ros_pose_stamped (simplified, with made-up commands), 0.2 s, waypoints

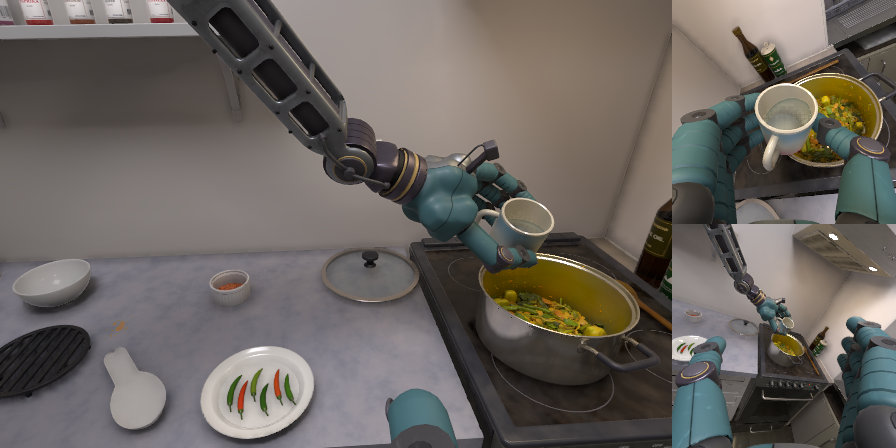R 631 -94 399, 64 77 -7, 72 -56 42, 202, tips 0 -119 232, 37 116 235, 0 116 235, -37 116 235. L 1032 273 204, 83 -28 -48, -49 -77 -40, 79, tips 0 57 231, 37 -44 234, 0 -50 234, -37 -48 235. Camera 453 -116 527, 43 79 -44, 87 -48 -2
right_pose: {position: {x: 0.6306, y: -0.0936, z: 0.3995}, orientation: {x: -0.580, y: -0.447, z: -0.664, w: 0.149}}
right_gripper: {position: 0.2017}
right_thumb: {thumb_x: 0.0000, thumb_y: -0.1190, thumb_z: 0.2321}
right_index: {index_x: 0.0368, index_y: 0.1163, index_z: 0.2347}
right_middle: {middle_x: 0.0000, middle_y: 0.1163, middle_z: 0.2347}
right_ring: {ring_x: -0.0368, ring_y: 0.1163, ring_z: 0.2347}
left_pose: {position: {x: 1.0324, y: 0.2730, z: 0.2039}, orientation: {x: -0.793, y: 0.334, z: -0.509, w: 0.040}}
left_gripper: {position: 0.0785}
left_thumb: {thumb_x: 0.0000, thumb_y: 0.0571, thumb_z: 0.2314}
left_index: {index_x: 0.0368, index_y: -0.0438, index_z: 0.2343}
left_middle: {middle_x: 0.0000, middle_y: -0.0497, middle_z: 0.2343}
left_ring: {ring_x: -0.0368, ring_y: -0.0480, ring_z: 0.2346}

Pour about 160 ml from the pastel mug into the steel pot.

right_pose: {position: {x: 0.6305, y: -0.0936, z: 0.3996}, orientation: {x: -0.579, y: -0.447, z: -0.665, w: 0.150}}
left_pose: {position: {x: 1.0729, y: 0.2558, z: 0.2058}, orientation: {x: -0.767, y: 0.385, z: -0.504, w: 0.093}}
left_gripper: {position: 0.0640}
left_thumb: {thumb_x: 0.0000, thumb_y: 0.0352, thumb_z: 0.2274}
left_index: {index_x: 0.0369, index_y: -0.0322, index_z: 0.2316}
left_middle: {middle_x: 0.0000, middle_y: -0.0381, middle_z: 0.2323}
left_ring: {ring_x: -0.0369, ring_y: -0.0355, ring_z: 0.2323}
